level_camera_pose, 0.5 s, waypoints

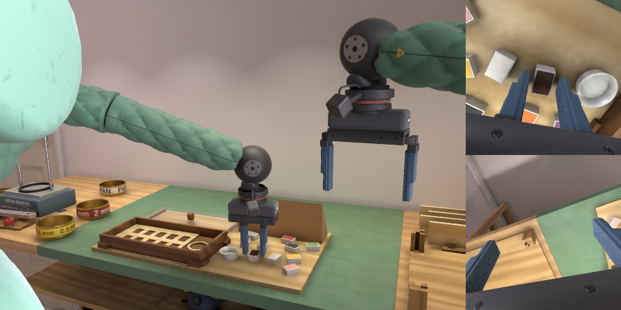R 203 171 583, 0 100 0, -84 0 55, 110. L 39 400 864, 0 100 0, -96 0 29, 32. Camera 437, -1 19 98, 100 3 0
R551543396500600500416500555110 L510600466500600500404500529032

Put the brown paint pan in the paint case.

L510601466500600500404500529016
